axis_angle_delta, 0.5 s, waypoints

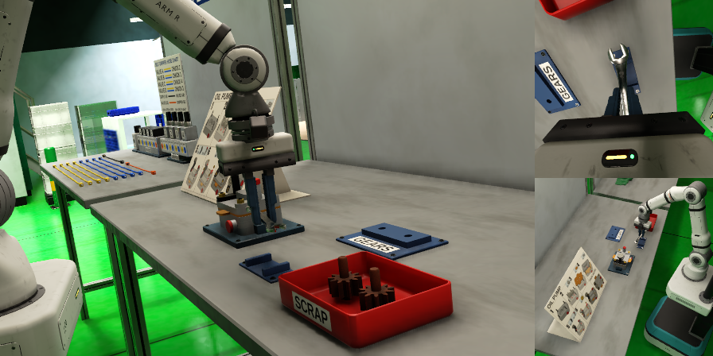R 494 -52 86, 0 1 -100, -100 -5 0, 13. Camera 355 -971 301, 16 97 -17, 97 -18 -13

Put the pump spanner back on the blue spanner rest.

position: -0.6 -1.7 -5.9; rotation: -0.02 -0.03 1.00 11.2; gripper: 0.0
